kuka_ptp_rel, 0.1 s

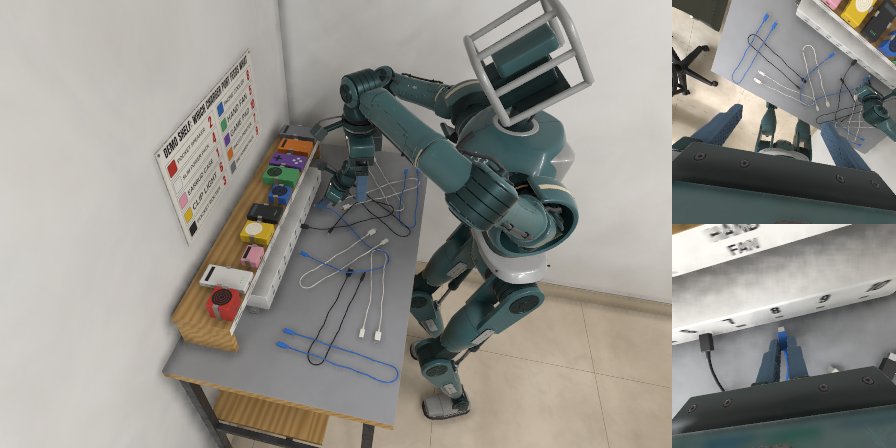R joints 84 53 -125 110 -148 57 -75, 475 -293 30, 51 -17 -85, -31 -95 0, 11. L joints 137 28 -105 92 -49 97 -119, 404 103 464, 0 0 -100, 0 -100 0, 110. Torso joints 421. Base. Camera 502 833 1060, -5 -70 -71, -100 8 -1

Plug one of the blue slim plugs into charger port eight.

R: PTP_REL {A1 0.18, A2 0.07, A3 0.02, A4 -0.23, A5 0.31, A6 -0.23, A7 -0.36}
R: GRIP(0.2)
